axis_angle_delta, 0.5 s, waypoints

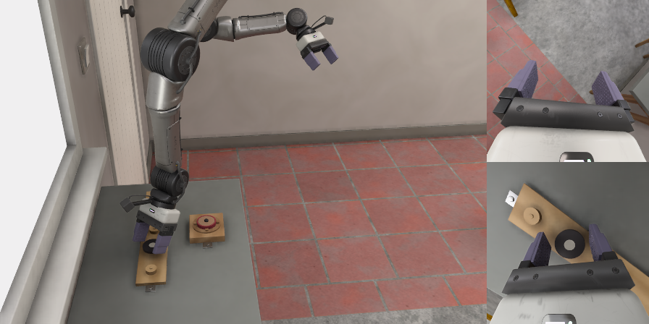R -260 -512 40, -35 -35 -87, -71 71 0, 66. L 315 132 265, 47 -60 -64, -75 -65 6, 94. Base. Camera -108 -1610 911, 7 86 -51, 100 -9 -1

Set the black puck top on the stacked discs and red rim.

right position: -0.2 0.0 0.0; rotation: -0.49 0.84 0.22 0.1; gripper: 5.3
left position: 0.0 0.0 0.0
